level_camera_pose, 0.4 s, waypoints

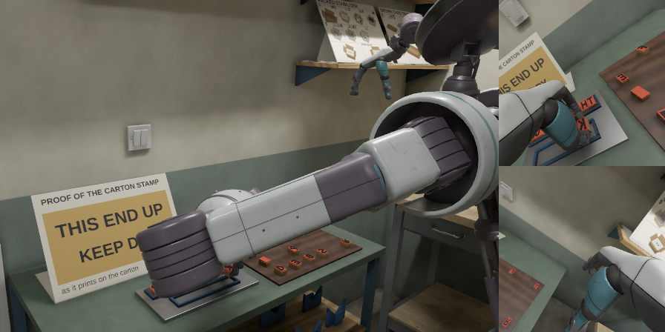R 443 132 1560, 0 100 0, -66 0 75, 119, tips 21 -14 152, 30 130 154, 6 130 155. L -32 617 1140, -1 100 0, 67 1 -74, 15, tips 21 -34 153, 23 -83 154, 9 -56 79. Base. Camera 1500, 1 26 96, 100 -4 0
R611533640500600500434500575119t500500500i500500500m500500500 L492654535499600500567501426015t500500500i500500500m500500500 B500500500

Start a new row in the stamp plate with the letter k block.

L492658534500600500567500426000t501491499i501510498m500501501
